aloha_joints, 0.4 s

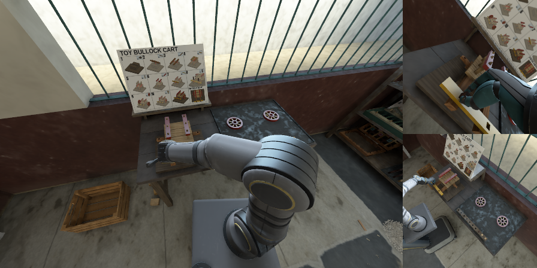R joints -24 5 29 124 -53 33 81, 352 287 900, 0 -1 -100, 98 21 -1, 2, tips 14 28 104, 14 48 106, 5 38 53. Torso joints 479. Base. Camera 16 157 1448, 65 -2 -76, -3 -100 0
[-0.426, 0.095, 0.508, 2.168, -0.922, 0.579, 1.415, 0.02, 0.014, 0.028, 0.104, 0.014, 0.048, 0.106, 0.005, 0.038, 0.053, 0.479, 0.000, 0.000, 0.000]

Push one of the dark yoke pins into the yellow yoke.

[-0.426, 0.092, 0.508, 2.171, -0.921, 0.580, 1.418, 0.10, 0.014, 0.023, 0.105, 0.014, 0.054, 0.106, 0.005, 0.038, 0.052, 0.479, 0.000, 0.000, 0.000]
